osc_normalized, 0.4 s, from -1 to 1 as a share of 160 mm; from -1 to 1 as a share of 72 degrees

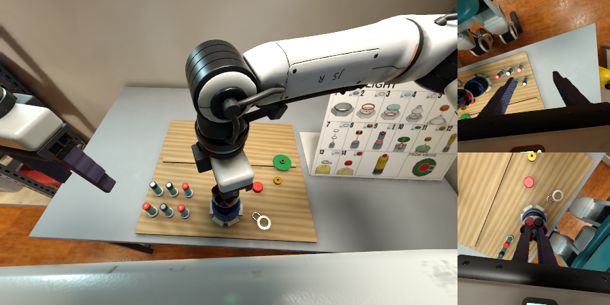R 300 0 961, 0 0 -100, -96 -29 0, 15. L 300 264 1024, 0 -1 -100, 24 97 0, 86. Base. Head -2 55. Camera 142 -3 1324, 57 -2 -82, -4 -100 0

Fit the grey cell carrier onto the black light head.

[-0.001, -0.003, -0.223, 0.000, 0.000, 0.000, 0.82, 0.000, 0.000, 0.000, 0.000, 0.000, 0.000, -0.34, 0.000, 0.000, 0.000, 0.000, 0.000]
